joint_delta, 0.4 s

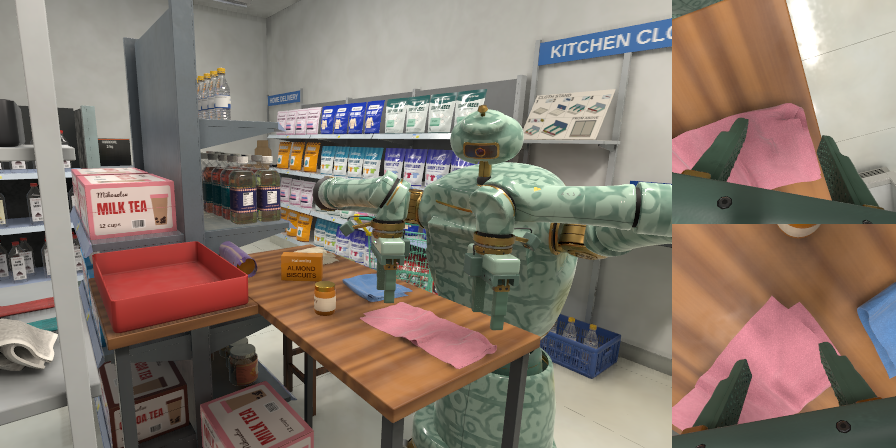R joints 122 15 -86 92 -120 119 76, 543 -17 65, 0 0 -100, -61 -80 0, 66. L joints 138 46 -102 119 142 -107 66, 494 187 66, 0 0 -100, 61 79 0, 67. Torso joints 106. Base. Camera 1176 509 374, -67 -72 -20, -74 68 2

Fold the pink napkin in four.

R513470479455522473334500 L534473465517498547671497 B500500500
